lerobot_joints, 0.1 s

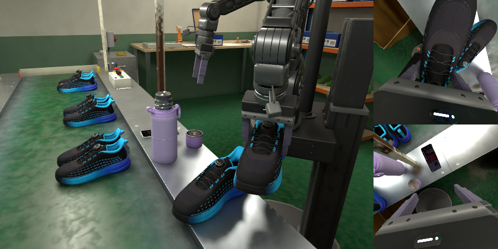R joints -51 17 -10 108 -16 61 20, 404 50 250, 14 8 -99, 49 -87 0, 110. L joints 84 -14 -3 117 -1 76 2, 67 483 196, -1 -33 -94, 100 -2 0, 81. Torso joints 506. Camera 23 1128 500, 34 -86 -38, -93 -37 1
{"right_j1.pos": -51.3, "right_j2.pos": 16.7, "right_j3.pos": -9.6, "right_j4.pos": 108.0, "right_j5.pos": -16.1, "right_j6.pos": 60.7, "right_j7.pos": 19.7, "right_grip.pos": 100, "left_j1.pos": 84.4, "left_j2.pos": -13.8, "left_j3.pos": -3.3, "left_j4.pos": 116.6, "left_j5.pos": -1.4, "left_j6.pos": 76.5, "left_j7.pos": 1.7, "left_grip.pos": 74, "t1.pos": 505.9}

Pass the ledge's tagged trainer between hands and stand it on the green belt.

{"right_j1.pos": -49.3, "right_j2.pos": 14.3, "right_j3.pos": -8.4, "right_j4.pos": 111.6, "right_j5.pos": -16.1, "right_j6.pos": 55.4, "right_j7.pos": 10.2, "right_grip.pos": 100, "left_j1.pos": 83.0, "left_j2.pos": -16.1, "left_j3.pos": -1.4, "left_j4.pos": 118.0, "left_j5.pos": -1.2, "left_j6.pos": 77.5, "left_j7.pos": 4.1, "left_grip.pos": 65, "t1.pos": 506.0}
